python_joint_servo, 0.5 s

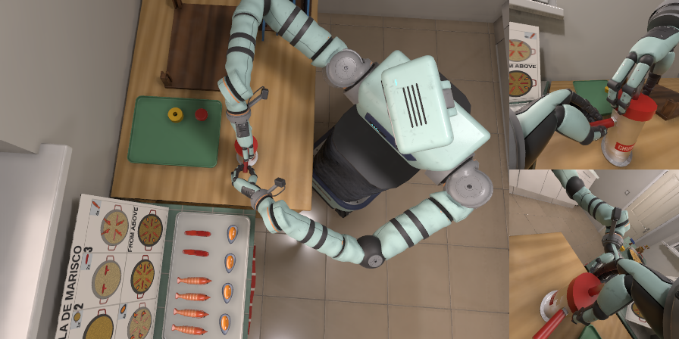R joints 92 106 -56 122 138 -67 0, 486 -265 141, 2 -2 -100, 54 84 -1, 62, tips 12 2 105, 20 77 106, 5 77 105. L joints 92 16 -47 73 106 -60 49, 531 -221 100, -54 -57 -62, -70 71 -4, 9, tips 13 -27 104, 17 -48 105, 4 -48 105. Torso joints 90. Base. Camera 648 -43 1067, -14 -16 -98, -75 66 0
right.servo_j([1.599, 1.844, -0.982, 2.122, 2.407, -1.178, 0.003])
right.gripper.move(0.062)
right.move_thumb(0.012, 0.002, 0.105)
right.move_index(0.020, 0.077, 0.106)
right.move_middle(0.005, 0.077, 0.105)
left.servo_j([1.603, 0.271, -0.818, 1.279, 1.854, -1.054, 0.862])
left.gripper.move(0.009)
left.move_thumb(0.013, -0.027, 0.104)
left.move_index(0.017, -0.048, 0.105)
left.move_middle(0.004, -0.048, 0.105)
torso.move(0.090)
base.move(0.000, 0.000, 0.000)

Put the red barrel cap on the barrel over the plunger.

right.servo_j([1.686, 1.784, -0.959, 2.368, 1.877, -1.515, 1.471])
right.gripper.move(0.048)
right.move_thumb(0.014, 0.016, 0.106)
right.move_index(0.020, 0.071, 0.107)
right.move_middle(0.006, 0.069, 0.105)
left.servo_j([1.603, 0.269, -0.818, 1.275, 1.855, -1.055, 0.859])
left.gripper.move(0.000)
left.move_thumb(0.013, -0.036, 0.101)
left.move_index(0.017, -0.043, 0.103)
left.move_middle(0.004, -0.044, 0.103)
